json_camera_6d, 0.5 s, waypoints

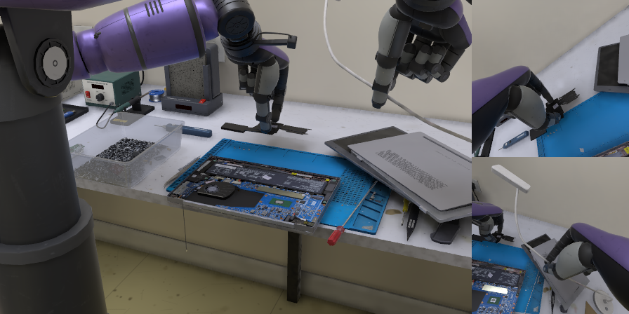R 280 -122 1006, -24 80 55, 59 -33 74, 0, tips 23 71 217, 30 92 219, 11 79 110, -18 75 98, -39 73 89. L 88 -98 1333, 5 89 46, -39 44 -81, 22, tips 26 -49 218, 26 -116 219, 12 -78 109, -17 -75 98, -39 -73 89. Camera 577, -3 -90 -44
{"right": {"position": [0.280, -0.122, 1.006], "rotation": [-0.769, -0.497, 0.401, 0.594, -0.325, 0.736], "gripper": 0.000, "thumb": [0.023, 0.071, 0.217], "index": [0.030, 0.092, 0.219], "middle": [0.011, 0.079, 0.110], "ring": [-0.018, 0.075, 0.098], "little": [-0.039, 0.073, 0.089]}, "left": {"position": [0.088, -0.098, 1.333], "rotation": [0.918, 0.141, -0.372, -0.395, 0.436, -0.809], "gripper": 0.022, "thumb": [0.026, -0.049, 0.218], "index": [0.026, -0.116, 0.219], "middle": [0.012, -0.078, 0.109], "ring": [-0.017, -0.075, 0.098], "little": [-0.039, -0.073, 0.089]}}

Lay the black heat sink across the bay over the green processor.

{"right": {"position": [0.280, -0.122, 1.006], "rotation": [-0.770, -0.497, 0.400, 0.593, -0.327, 0.736], "gripper": 0.000, "thumb": [0.023, 0.081, 0.214], "index": [0.031, 0.083, 0.216], "middle": [0.011, 0.078, 0.110], "ring": [-0.018, 0.075, 0.097], "little": [-0.037, 0.072, 0.090]}, "left": {"position": [0.047, -0.011, 1.160], "rotation": [0.916, 0.152, -0.371, -0.400, 0.415, -0.818], "gripper": 0.007, "thumb": [0.028, -0.069, 0.213], "index": [0.029, -0.097, 0.214], "middle": [0.012, -0.078, 0.109], "ring": [-0.017, -0.075, 0.098], "little": [-0.038, -0.073, 0.089]}}
